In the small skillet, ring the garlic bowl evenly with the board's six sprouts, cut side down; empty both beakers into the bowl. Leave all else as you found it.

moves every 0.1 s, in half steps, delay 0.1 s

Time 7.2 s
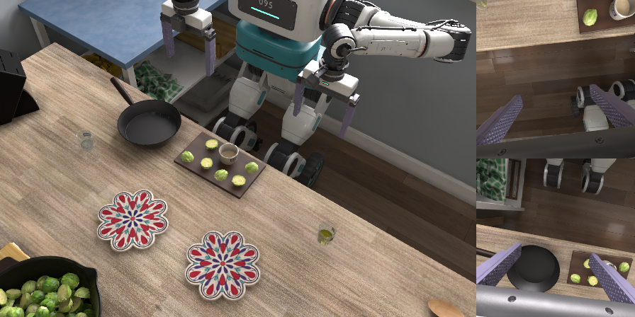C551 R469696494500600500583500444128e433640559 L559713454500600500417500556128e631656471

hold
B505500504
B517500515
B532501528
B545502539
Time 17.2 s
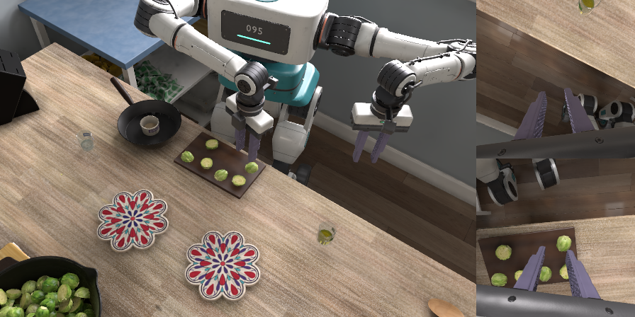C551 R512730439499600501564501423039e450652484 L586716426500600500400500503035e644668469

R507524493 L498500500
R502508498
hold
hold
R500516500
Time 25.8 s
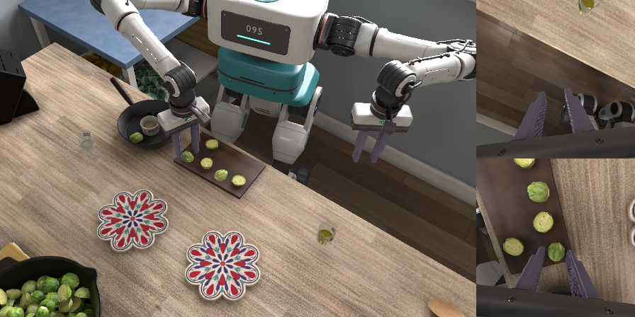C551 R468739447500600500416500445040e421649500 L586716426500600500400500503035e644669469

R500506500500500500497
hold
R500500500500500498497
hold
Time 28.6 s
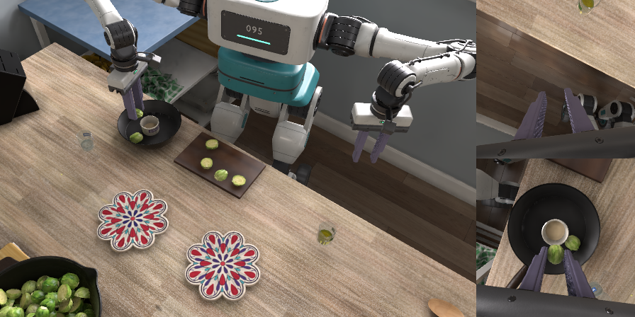C551 R427728477500600499467499405031e395655543 L586716426500600500400500503035e644669469

R489524506
R496510503
hold
hold
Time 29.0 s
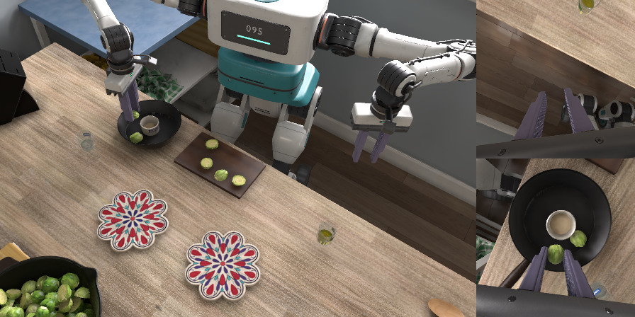C551 R425732479500600500471500404031e393658546 L586716426500600500400500503035e644669469

R500512500
R500524498
R500534498
R500538498
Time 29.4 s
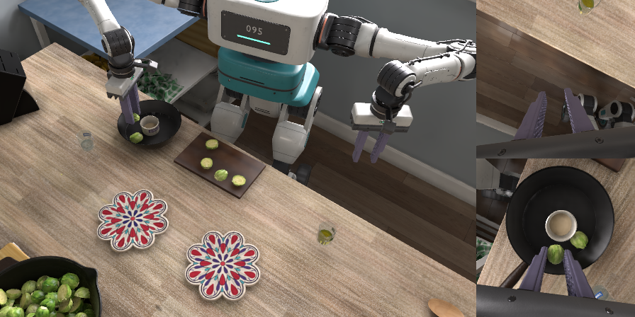C551 R425736478499600500471500404031e393659546 L586716426500600500400500503035e644669469

R500536500500500498500
R500528500500500498513
R500514498
R500504500
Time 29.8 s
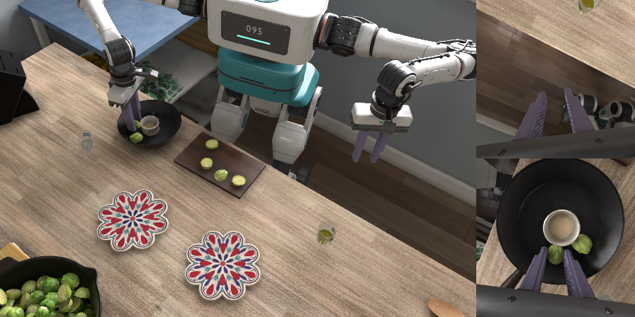C551 R425743478500600500471500404031e392661545 L586716426500600500400500503035e644669469

hold
hold
hold
R500496500
R500478500
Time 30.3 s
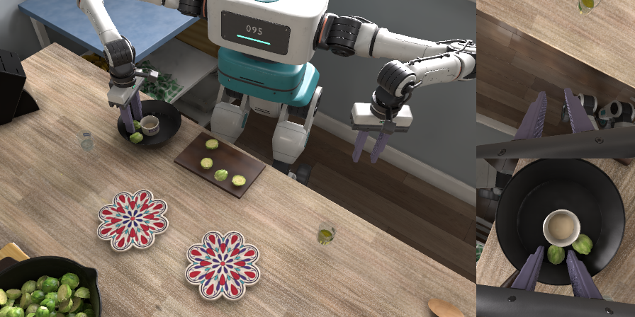C551 R425743478500600500471500404044e392662545 L586716426500600500400500503035e644669469

R504458497e506478501
R525434481500504500500
R552422463500510500500
R579448445500516500500
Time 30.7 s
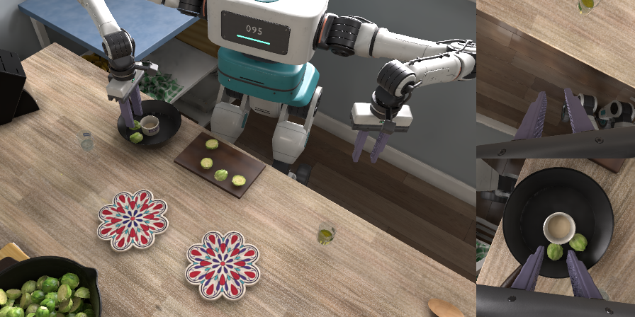C551 R427734477500600500470500405044e394657543 L586716426500600500400500503035e644669469

R600482429500518500500
R609500423502520500500e564464383
R611504423500520500500e574470389
R611504423498520498500e579480398
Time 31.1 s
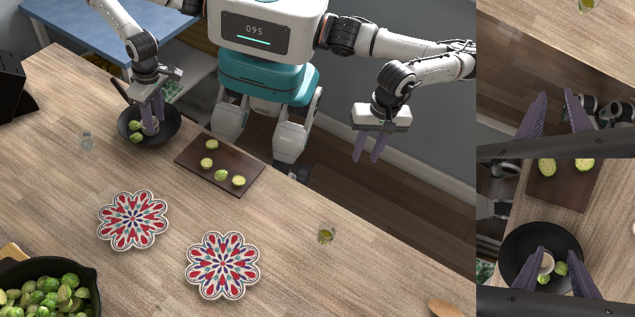C551 R447727462500600501457501410044e404648522 L586716426500600500400500503035e644669469

R610504421498520498500
R610502421498522498500
R609502421498522498500
R605506424498520498500
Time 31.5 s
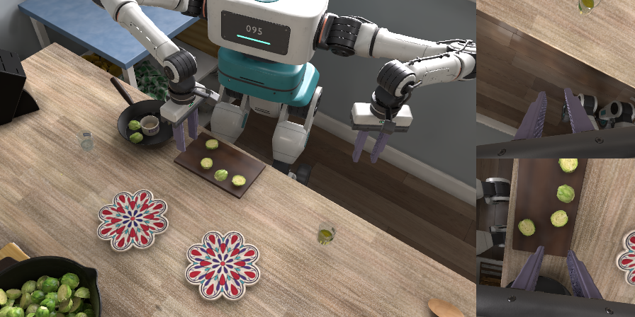C551 R472728445500600501444500417044e423645500 L586716426500600499400500503035e644669469

R596512430498518500500
R564526452498512500500
R530534476
R506524491498502498500
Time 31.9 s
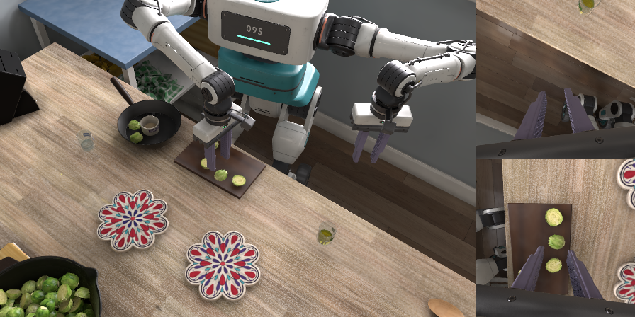C551 R492731432499600501434500425044e443650487 L586716426500600500400500503035e644669469

hold
hold
hold
hold
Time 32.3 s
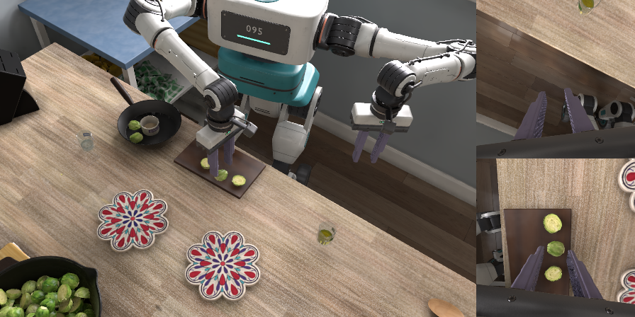C551 R493734431500600500433500426044e444652486 L586716426500600500400500503035e644669469

R500516498e502500500
R500530500500498500497
R502536500
R502534500
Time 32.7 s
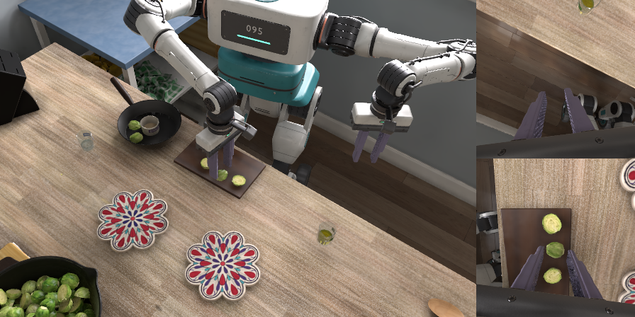C551 R492737431500600500433500425044e444652486 L586716426500600500400500503035e644669469

R500522500498500500497
hold
R500498500500500500497
hold
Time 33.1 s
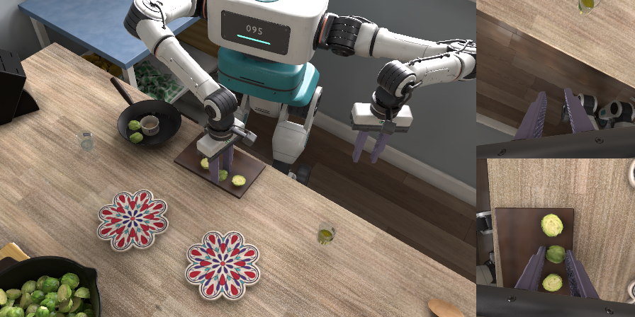C551 R492742431500600499434499425038e444654485 L586716426500600500400500503035e644669469

hold
hold
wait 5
R502498500
R502496502500502500500
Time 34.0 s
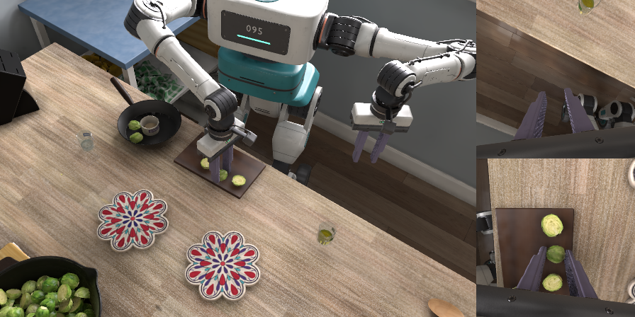C551 R493742431500600500434500425035e444655485 L586716426500600500400500503035e644669469

R500494502
R500492500
R500486498 L496500501500500500512
R500474500 L477502507502496500500
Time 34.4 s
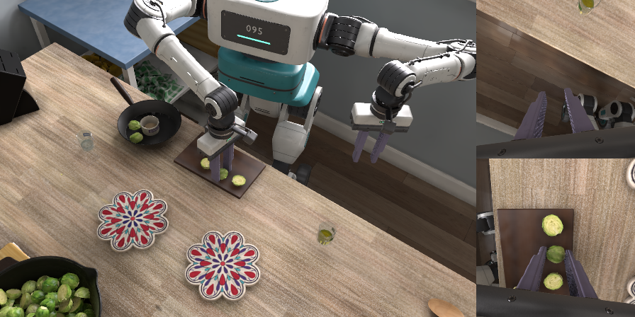C551 R493740431500600500433500426035e444654485 L586716426500600500400500503035e644669469

R495460505 L452506516502494500500
R473446526500508500500 L423510524500490500500e470456471
R449442549500516500500 L402512530498488500500
R427462572500522498500 L387512535500486500500
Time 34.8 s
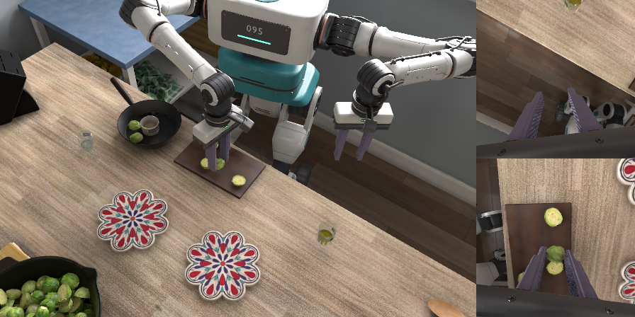C551 R489730434500600500430499429035e441649488 L573718430500600500400500497047e640663465

R413488585502526498500 L377514537500484502500
R406500590502528500500e413474583 L373514538500484502500e404438448
R406502592502528502500e420478590 L373516540500484502500e392440452
R407502594502528502500e421490595 L373516538500484502500e383450456
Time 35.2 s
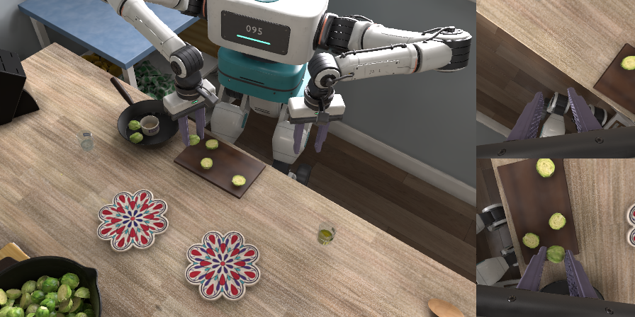C551 R470727453500600499418500443035e422641504 L547721438501600500401501486047e623649453

R406502592502528500500e425502603 L371514538500484502500e376462464
R406502592502528500500e430510610 L371514538500484502500e372470473
R406502592502528502500 L373516538500484502500e370480481
R410504588502528502500e437550615 L371516538501484504500e370488492
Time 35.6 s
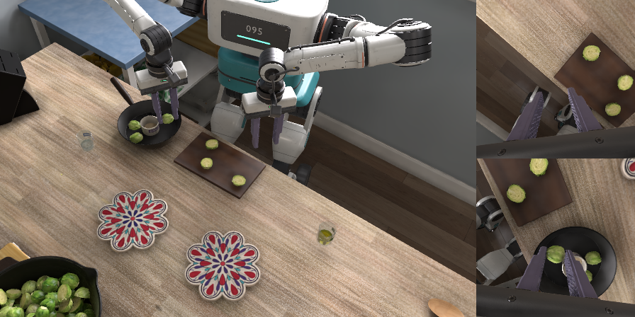C551 R450727473501600499408500462035e406641527 L519724446502600500403502474047e595640445

R419510582502526500500e442576606 L371516538501486504500e372496501
R444522554502518502500e462568567 L377518535498486502500
R473532526 L388522533500486502500
R489524506502502502500 L425530521501490504500
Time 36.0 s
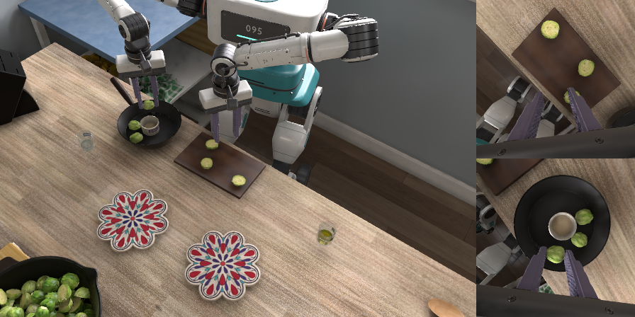C551 R436731487501600499403500477035e394654549 L493728455502600500407501463047e566638445

L465534509
R500500500 L490522500
L496508499
hold
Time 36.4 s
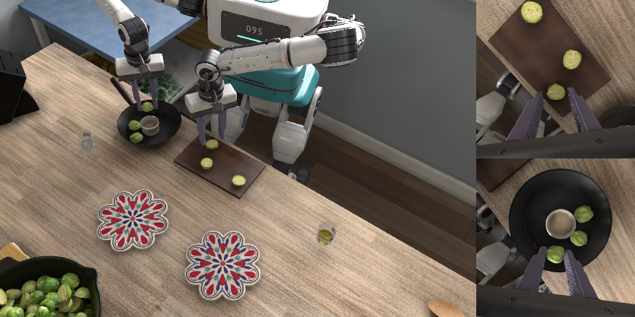C551 R435733488500600500403500477035e393656550 L485734457500600500408500461047e556642446

L500500500500500500500
R500502500
R500512500
R500522500
R498532498
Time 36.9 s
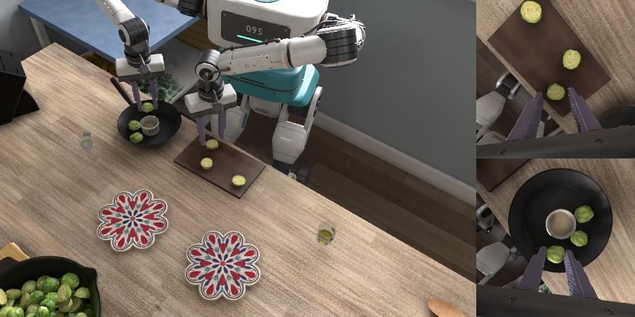C551 R435734488500600500403500477035e393657550 L485734457500600500408500460047e556642446

R498538500
R500536500e494520493 L500512498
R500528500500500500508e494522493 L500524498500500500497
R500516500e499512494 L498530500
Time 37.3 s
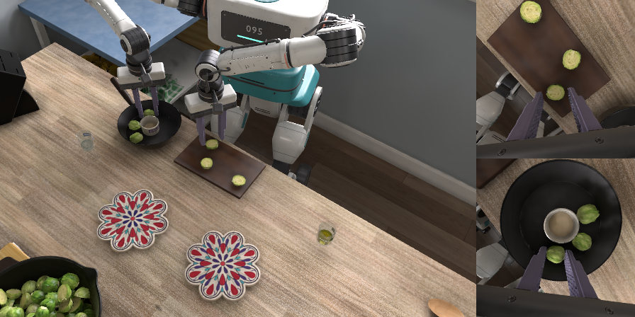C551 R435741488500600500403500477035e392660548 L485735457500600500408500460047e555643446

Re500502500 L498526500498500500500
L500516500
L500506500500500500497
hold
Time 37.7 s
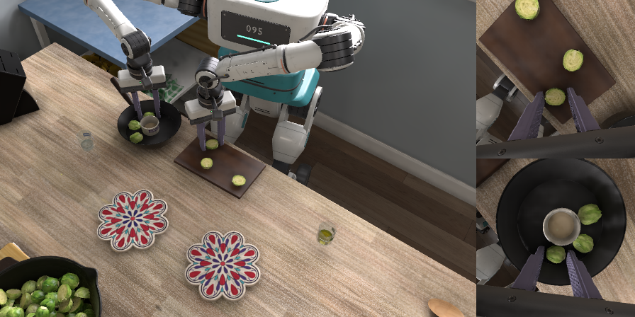C551 R435743488500600500403500477043e392661548 L485740457500600500408500460044e554645445

L500500500500500500497
hold
L500498500500500500497
hold
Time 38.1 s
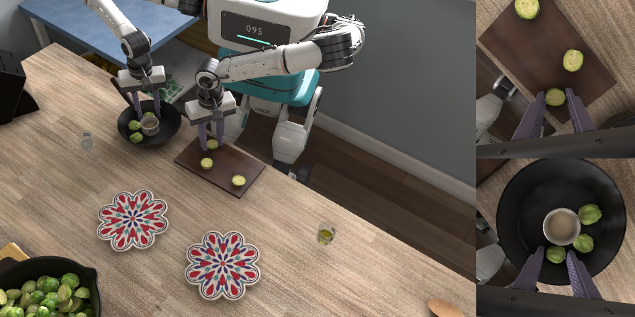C551 R435743488500600500403500477043e392661548 L485740457500600500408500460038e554645445

hold
hold
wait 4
R500482498 L498502500
R499458496500498498500 L498500502
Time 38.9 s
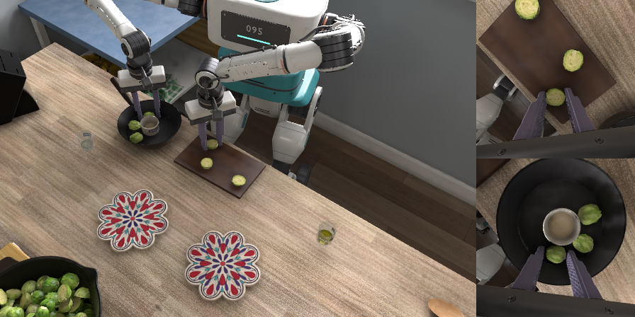C551 R435743488500600500403500477043e392661548 L485740457500600500408500460035e554645445

R504426489494496489500 L500498502
R512408479487494478500 L500494502
R518414468478492464500 L500492500
R524432458472490453500 L500488500
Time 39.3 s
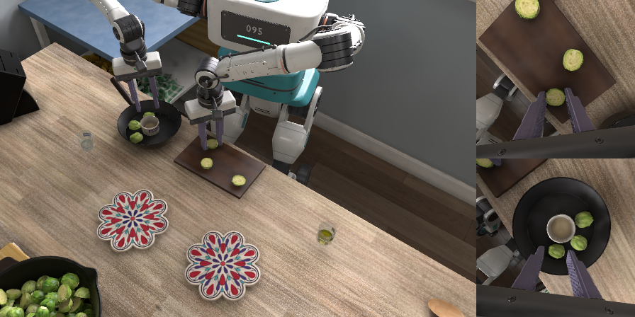C551 R436729485509599495404507475043e392660553 L485740457500600500408500460035e554645445

R525444454467488449500 L498476500
R525448454465488450500 L496462501501502504500
R523446454465490448500 L487446496508506521500e547486492
R521444455465490448500 L473432495518510537500
